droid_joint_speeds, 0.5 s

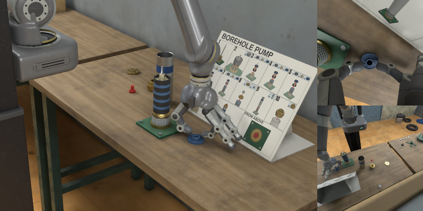R joints 15 53 -30 112 44 35 -28, 430 -315 21, -1 0 -100, 45 -89 0, 31, tips 0 -28 158, 30 125 157, 0 26 160, -30 125 157. Torso joints 794. Base. Camera -523 -1358 806, 55 71 -44, 80 -60 2

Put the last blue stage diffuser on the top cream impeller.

[0.02, 0.03, 0.02, -0.02, 0.03, -0.02, -0.01, 0.89, 0.000, 0.010, 0.000, 0.000, 0.000, 0.000, 0.000, -0.017, 0.000, 0.000, 0.000, 0.000, 0.000, 0.000, 0.000, 0.000]
